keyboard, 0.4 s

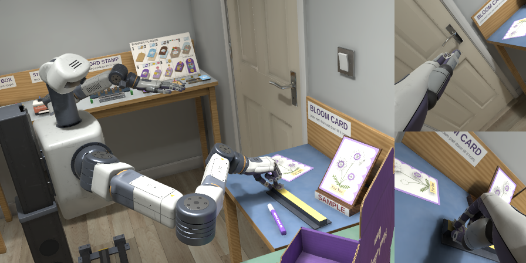R 153 718 1225, 36 93 9, 90 -37 24, 0, tips 15 36 124, 16 56 126, 6 43 74, -10 40 66, -21 39 60. L -219 564 1716, 34 94 1, -94 34 -3, 29, tips 55 -104 74, 27 -143 97, 4 -153 102, -17 -145 97, -40 -123 85. Base. Camera 757, -5 38 92, 99 13 0

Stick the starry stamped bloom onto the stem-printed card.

R> r1 thumb 0 4 -2 index 0 -4 -3 middle 0 0 -3 ring 0 0 -3 little 1 0 -3
